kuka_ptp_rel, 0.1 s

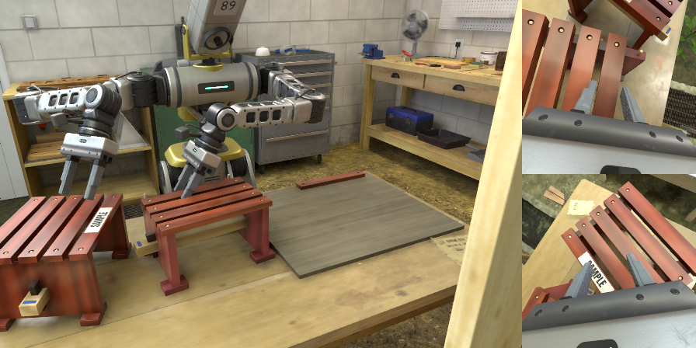R joints 83 76 -74 116 -122 94 81, 455 -426 226, 40 -41 -82, -71 -71 0, 60. L joints 83 0 -85 82 -97 60 -2, 421 -195 166, 6 -55 -83, -99 -11 0, 42. Torso joints 324. Base. Camera 1318 -362 580, -85 36 -38, 39 92 -2

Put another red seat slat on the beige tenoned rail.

L: PTP_REL {A1 -0.04, A2 0.26, A3 -0.05, A4 0.37, A5 -0.08, A6 -0.05, A7 0.13}
L: GRIP(48.0)
